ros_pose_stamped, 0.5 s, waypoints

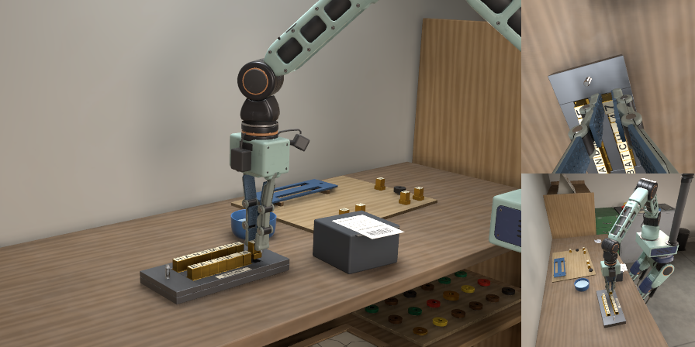R 425 378 867, 0 0 -100, -100 -1 0, 14. Base. Camera -521 1166 1298, 74 -62 -25, -64 -77 2
pose: {position: {x: 0.4248, y: 0.3783, z: 0.8667}, orientation: {x: -0.710, y: 0.704, z: -0.001, w: 0.002}}
gripper: {position: 0.0139}
base: {forward: 0.0000, left: 0.0000, turn_left: 0.000}

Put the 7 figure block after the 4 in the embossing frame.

pose: {position: {x: 0.4247, y: 0.3831, z: 0.8577}, orientation: {x: -0.710, y: 0.704, z: -0.001, w: 0.001}}
gripper: {position: 0.0072}
base: {forward: -0.0001, left: 0.0001, turn_left: 0.000}
